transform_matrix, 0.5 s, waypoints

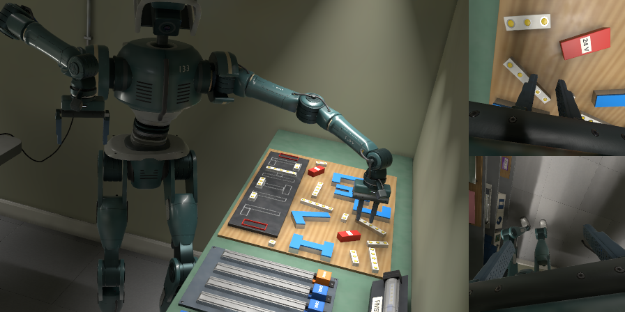R 403 -263 290, 0 0 -100, 0 -100 0, 110. L 493 613 61, -1 1 -100, -41 -91 0, 31. Base. Camera 1932 -316 977, -86 28 -42, 25 96 12
right matrix: 1.000 0.000 0.004 0.403 0.000 -1.000 -0.003 -0.263 0.004 0.003 -1.000 0.290; gripper: 0.110
left matrix: 0.911 -0.413 -0.010 0.493 -0.413 -0.911 0.007 0.613 -0.013 -0.002 -1.000 0.061; gripper: 0.031
base: 0.000 0.000 0.000

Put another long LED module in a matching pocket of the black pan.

right matrix: 1.000 -0.001 0.000 0.406 -0.001 -1.000 -0.001 -0.264 0.000 0.001 -1.000 0.288
left matrix: 0.910 -0.414 -0.014 0.495 -0.414 -0.910 0.009 0.612 -0.017 -0.002 -1.000 0.061
base: 0.118 -0.040 0.043
